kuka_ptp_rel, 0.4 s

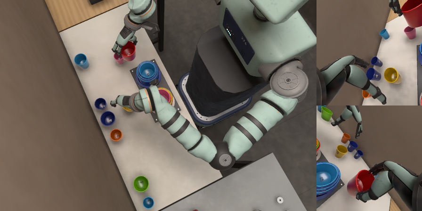R joints 115 80 -101 131 -134 67 -122, 476 -185 176, -1 0 -100, 99 17 -1, 59, tips 13 5 105, 17 77 106, 3 77 105. L joints 80 39 -52 96 83 -89 59, 571 21 155, 2 3 -100, -81 59 0, 81, tips 13 11 103, 18 -89 104, 4 -90 105. Torso joints 199. Base. Camera 546 258 1050, -9 -20 -98, -90 44 -1

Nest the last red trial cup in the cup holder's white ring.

R: PTP_REL {A1 3.14, A2 -14.39, A3 2.72, A4 -1.05, A5 -0.28, A6 2.38, A7 5.17}
R: GRIP(44.2)
L: PTP_REL {A1 1.22, A2 -10.03, A3 0.84, A4 -25.85, A5 -1.31, A6 12.00, A7 -28.55}
